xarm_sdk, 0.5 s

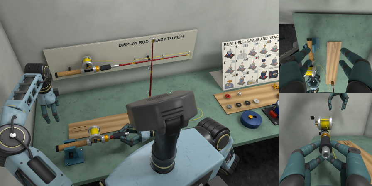R 395 -49 86, 33 94 1, 94 -33 -1, 20, tips 18 -18 130, 19 18 130, -19 5 126, -19 -5 126. L 566 189 250, 0 1 -100, 95 -30 0, 75, tips 18 46 131, 19 -45 131, -19 -46 131, -19 46 131. Base. Camera -177 228 995, 60 -39 -70, -54 -84 0
right.set_servo_cartesian([395.3, -48.8, 86.2, -44.1, -89.1, -65.2])
right.set_gripper_position(154)
right.move_thumb(18.4, -17.9, 130.2)
right.move_index(18.6, 18.4, 130.1)
right.move_middle(-18.6, 5.2, 126.4)
right.move_ring(-18.6, -5.4, 126.3)
left.set_servo_cartesian([566.3, 189.1, 250.4, -179.9, -0.4, 72.3])
left.set_gripper_position(569)
left.move_thumb(18.4, 45.6, 130.9)
left.move_index(18.6, -45.3, 131.3)
left.move_middle(-18.6, -45.7, 131.3)
left.move_ring(-18.6, 45.6, 131.2)
base.move(0.0, 0.0, 0.0)

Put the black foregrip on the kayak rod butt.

right.set_servo_cartesian([397.2, -44.4, 86.3, -44.6, -89.1, -64.7])
right.set_gripper_position(42)
right.move_thumb(18.4, 1.6, 122.5)
right.move_index(18.6, -12.9, 112.7)
right.move_middle(-18.6, -11.3, 116.8)
right.move_ring(-18.6, 11.0, 116.7)
left.set_servo_cartesian([566.3, 188.8, 250.4, -179.9, -0.4, 72.3])
left.set_gripper_position(571)
left.move_thumb(18.4, 45.4, 131.0)
left.move_index(18.6, -46.0, 131.3)
left.move_middle(-18.6, -46.7, 131.2)
left.move_ring(-18.6, 45.9, 131.2)
base.move(0.2, 0.0, 0.0)
